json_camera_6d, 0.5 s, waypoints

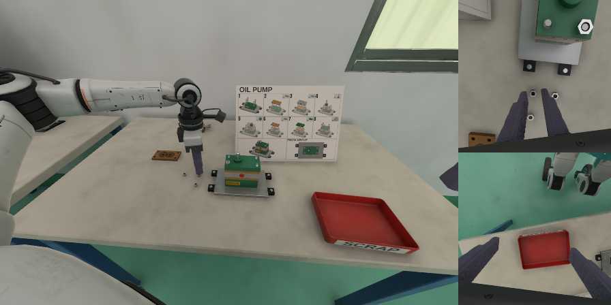R 370 53 184, -1 78 62, -92 -26 31, 128. L -107 53 546, 0 79 62, 18 61 -77, 25. Base. Head 24 38. Camera 429, 0 -78 -62
{"right": {"position": [0.370, 0.053, 0.184], "rotation": [-0.402, 0.564, -0.721, -0.916, -0.256, 0.310], "gripper": 0.128}, "left": {"position": [-0.107, 0.053, 0.546], "rotation": [0.984, -0.108, 0.143, 0.179, 0.608, -0.773], "gripper": 0.025}, "base": [0.000, 0.000, 0.000], "head": [0.414, 0.668]}

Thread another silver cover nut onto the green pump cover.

{"right": {"position": [0.370, 0.053, 0.185], "rotation": [-0.402, 0.564, -0.721, -0.916, -0.256, 0.310], "gripper": 0.128}, "left": {"position": [-0.113, 0.064, 0.558], "rotation": [0.881, -0.292, 0.372, 0.473, 0.546, -0.691], "gripper": 0.025}, "base": [0.000, 0.000, 0.000], "head": [0.412, 0.667]}
